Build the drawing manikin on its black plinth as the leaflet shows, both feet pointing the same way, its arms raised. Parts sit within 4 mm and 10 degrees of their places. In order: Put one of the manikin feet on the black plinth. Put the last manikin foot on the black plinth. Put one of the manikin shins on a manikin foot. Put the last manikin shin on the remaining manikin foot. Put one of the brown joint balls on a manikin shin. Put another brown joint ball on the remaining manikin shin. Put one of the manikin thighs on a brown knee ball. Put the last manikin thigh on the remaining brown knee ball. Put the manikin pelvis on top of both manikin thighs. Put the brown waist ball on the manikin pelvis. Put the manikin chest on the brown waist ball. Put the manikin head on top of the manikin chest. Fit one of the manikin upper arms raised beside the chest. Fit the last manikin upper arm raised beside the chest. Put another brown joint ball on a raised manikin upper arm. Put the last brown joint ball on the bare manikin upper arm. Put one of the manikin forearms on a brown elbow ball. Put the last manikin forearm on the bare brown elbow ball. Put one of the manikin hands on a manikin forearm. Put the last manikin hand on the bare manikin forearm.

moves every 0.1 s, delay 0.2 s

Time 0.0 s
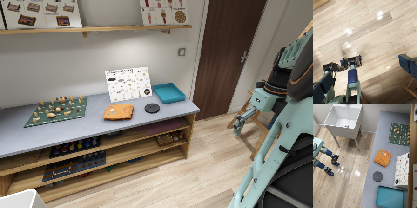C532 R596595351500600500599500516138e546506280 E491533

hold
E509503
E530511
E562523
E594535
E622545
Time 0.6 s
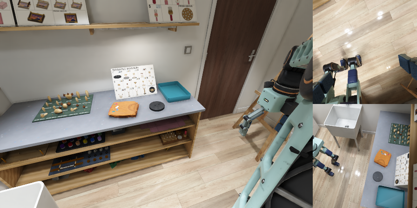C534 R604595344500600500600500509138e550506277 E495535

E639551
E645553
E638550
E619543
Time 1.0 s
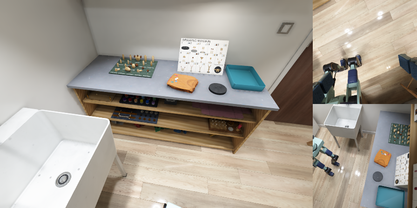C545 R647591280500600500591500459138e567502249 E525546

E591533
E556520
hold
hold
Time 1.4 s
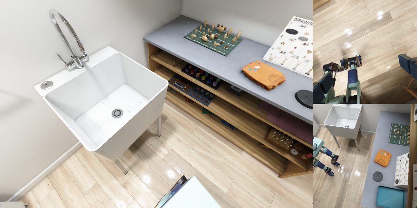C555 R653588207500600500560500420138e567499218 E554556

hold
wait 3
E498500
E485495
E458486
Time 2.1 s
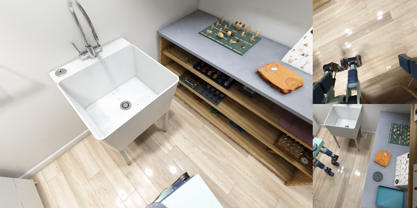C556 R651587198500600500555500417138e566499214 E557557

E424474
E392464
E371457
E364455
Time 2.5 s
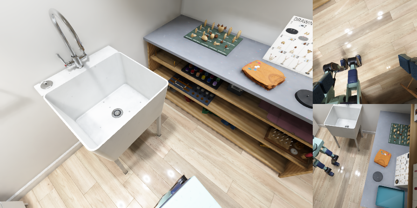C554 R654588220500600500567500425138e568499223 E549554

E372457
E396465
E430476
hold
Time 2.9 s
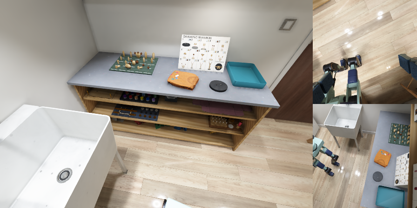C543 R639591301500600500596500472138e564503258 E517544

hold
hold
hold
hold
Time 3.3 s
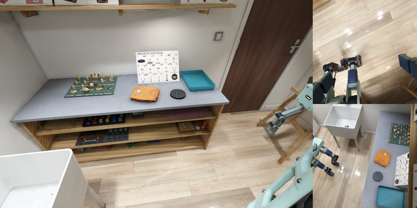C538 R618593330500600500600500496138e556504271 E503539

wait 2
B501501500
B505504500
B511507500
B517511500
B522514500
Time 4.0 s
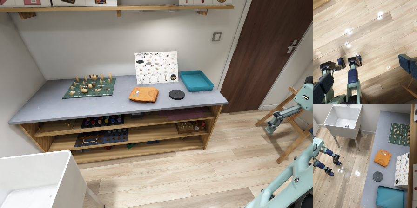C538 R618593331500600500600500496138e555504271 E503539

B527518500
B531521500
B536524500
B540527500
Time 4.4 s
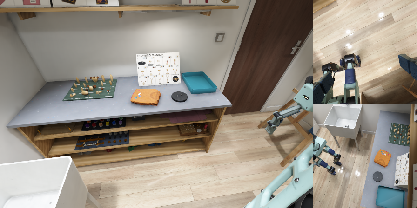C538 R618593331500600501600500496138e555504271 E503539

B544529500
B547531500
B550534500
B553536500
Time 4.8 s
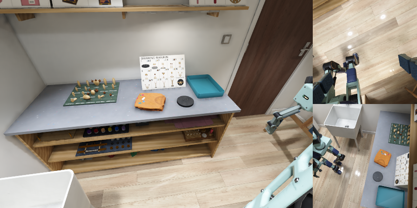C538 R618593331500600500600500496138e556504271 E503539

B556537500
B556537500
B558538499
B559539499
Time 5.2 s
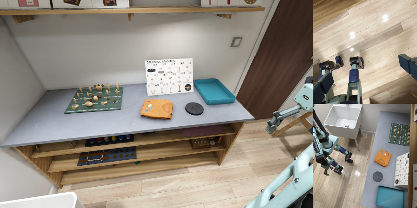C538 R618593331500600500600500496138e556504271 E503539

B559539500
B558539500
B557538500
B555537500
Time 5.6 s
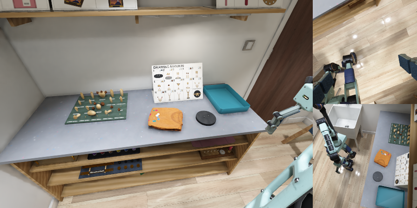C538 R618593331500600500600500496138e556504271 E503539

B553536500
B551534500
B548532500
B545530500
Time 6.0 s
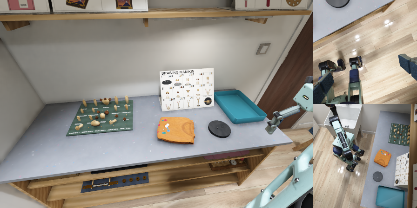C538 R618593331500600500600500496138e556504271 E503539

B541528500
B538525500
B533522500
B529519500
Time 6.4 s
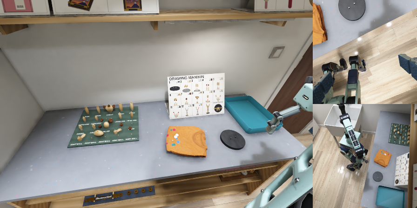C538 R618593331500600500600500496138e556504271 E503539

B524516500
B518512500
B513508500
B508505500
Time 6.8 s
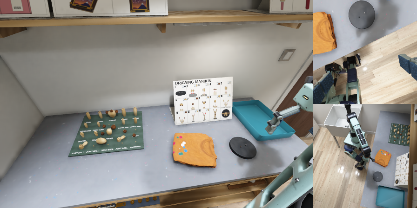C538 R618593331500600500600500496138e556504271 E503539

hold
hold
hold
hold
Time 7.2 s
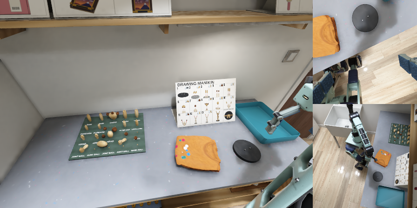C538 R618593331500600500600500496138e556504271 E503539

hold
hold
R489504503500498500460
R476508506500496500460
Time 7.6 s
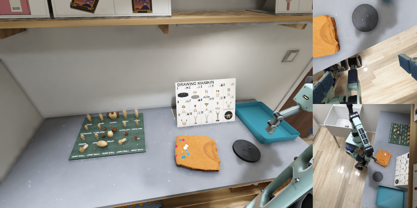C538 R618593331500600500600500496138e556504271 E503539

R463512510500495500460
R455515512500494500460
R451516514500493500460
R450517514500492500460
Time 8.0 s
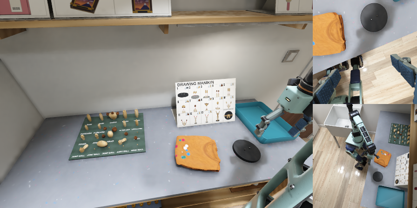C538 R606597334500600500600500502107e552503270 E503539

R451517513500492500460
R450517513500493501463
R450516513500493501500
R450517514500492501500
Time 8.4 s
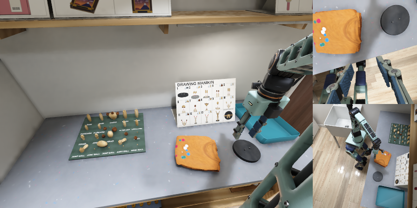C538 R584605340501600500599499514048e545502268 E503539

R450517513500492501500
R451517513500493501500
R451516514501493500500
R451517513501493500500
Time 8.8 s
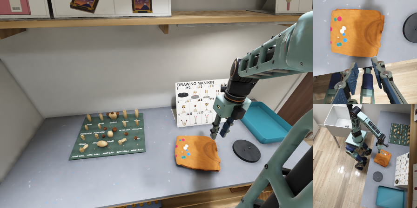C538 R562612345500600500597500525033e542502269 E503539

R450517513500492501500
R450517514500492501500
R450517514501493501500
R451516513501493501500
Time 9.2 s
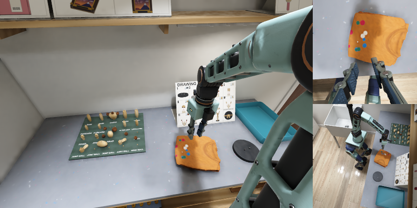C538 R540620351501600500593499536033e542503275 E503539

R450516513500492501500e502509529
R450517514500492500500
R450517514501493501500
R450517514501493501500
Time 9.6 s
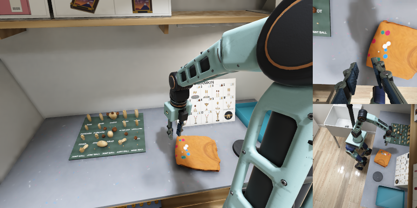C538 R518627357501600500589500546033e542506287 E503539

R451517514500492501500
R451517514500492500500
R451517513501493500500
R450517513501493501500
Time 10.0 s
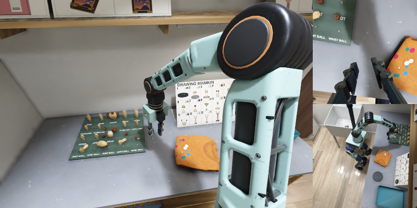C538 R497635362500600499583500556033e538513301 E503539

R450517514501492501500
R450516514501493501500
R450517513501494501500
R451518513501494501500
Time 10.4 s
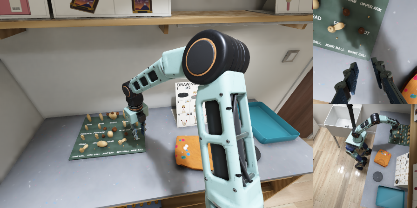C538 R474642368501600499576500565033e527523314 E503539

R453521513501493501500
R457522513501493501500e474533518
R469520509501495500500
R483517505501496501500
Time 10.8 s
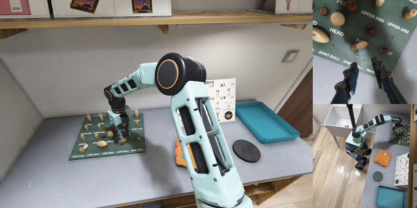C538 R453650373500600500570500572033e514535324 E503539

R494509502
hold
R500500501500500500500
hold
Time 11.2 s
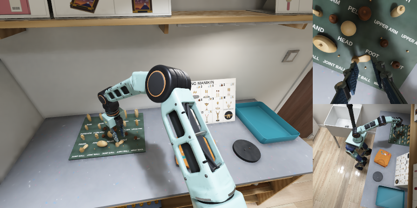C538 R447656375500600500566500575033e508544328 E503539

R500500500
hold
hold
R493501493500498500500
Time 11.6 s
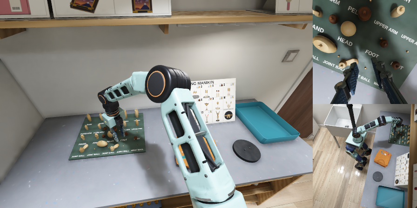C538 R447656375500600500566500575033e508544328 E503539

R486501486500496501500
R481502480500495501500
R480502479500495500500
R483502482500496500500
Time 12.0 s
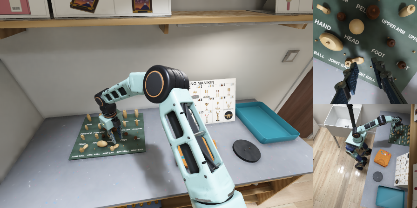C538 R443657371499600500563500577033e506544327 E503539

R488501488500497500500
R494500494
hold
hold
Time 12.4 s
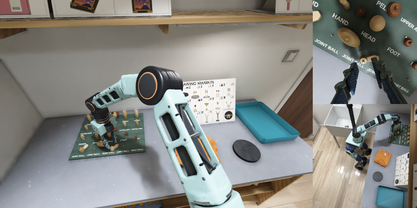C538 R436657365500600500559500581033e502543325 E503539

hold
R501511501
R500521500
R500521500
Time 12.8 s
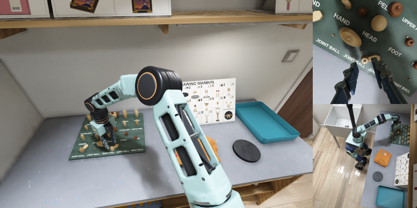C538 R436658364499600500559500581033e502543325 E503539

R500514500
R500507500
hold
hold
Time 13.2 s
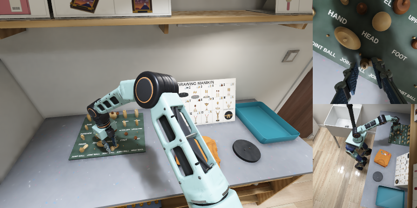C538 R436665364500600500559500581033e500547327 E503539

R500500500500499500467
hold
hold
hold
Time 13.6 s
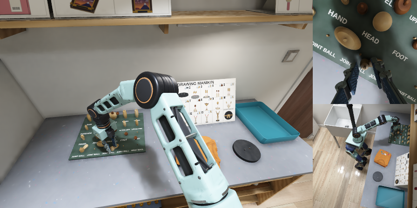C538 R436666364500600500558500581027e500548327 E503539

hold
hold
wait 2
R501490500500502500500
R504480500500504500500
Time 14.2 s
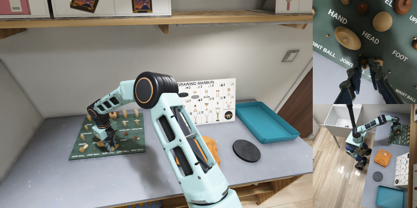C538 R436666364500600500558500581019e500548327 E503539

R516476500500510500500
R530480501499515500500
R543483501499515500500e530475494
R551486500499513500500
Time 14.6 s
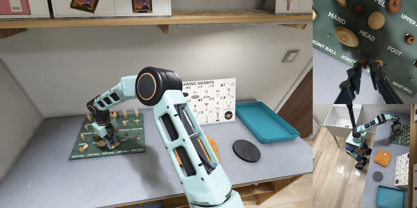C538 R439659364500600500564500576019e503542325 E503539

R554488500499513500500
R554490500499513499500
R553491500499514499500
R554491501500515499500
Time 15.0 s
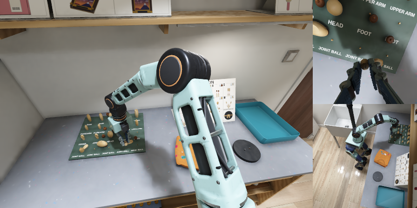C538 R460653365498600500579501561019e517531321 E503539

R554490501500515499500
R553491500499515499500
R553492500499515499500
R554492500500516500500
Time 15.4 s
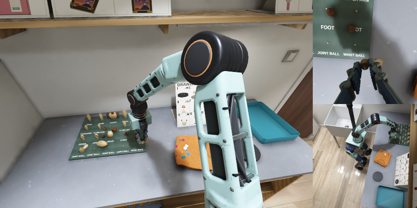C538 R483648365499600500591501542019e528522314 E503539

R554493500500515500500
R554494500499515499500e522493488
R554496501499515499500
R555496501500515499500
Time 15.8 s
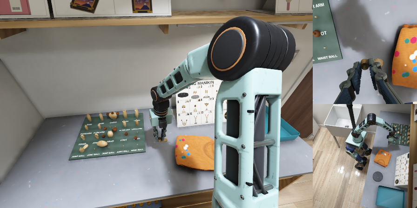C538 R507645366499600500598501520019e538516307 E503539

R554497500500515499500
R554498500500516499500
R555499501500516500500
R555500501500515500500
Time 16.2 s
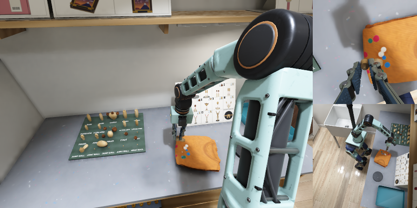C538 R531643366500600500600500497019e546514302 E503539

R554502500500515499500
R554502500500515499500
R554503501500515499500
R554504501500515499500
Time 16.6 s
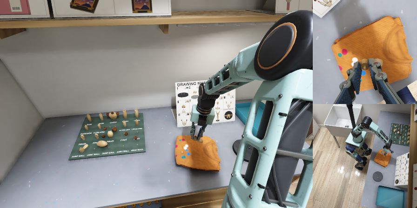C538 R554643366499600500597501474019e553515301 E503539

R555505500500516499500
R555505500500516499500e523510503
R554507501500515499500
R555507501501515499500
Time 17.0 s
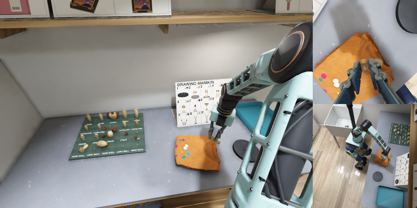C538 R578645367500600500588500452019e561518302 E503539

R553507501501515499500
R553507500501515499500
R553508500500513500500
R554508501500513500500
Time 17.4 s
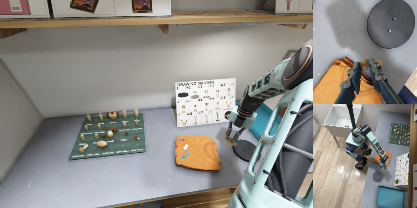C538 R602648367500600500574500433019e572524305 E503539

R552510501500513499500
R548513500501513499500
R535515500501511499500
R521515500501508499500
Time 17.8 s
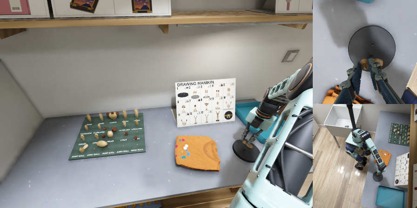C538 R625652367500600499560500420019e582534308 E503539

R508509501
R502503500500501499500
hold
hold
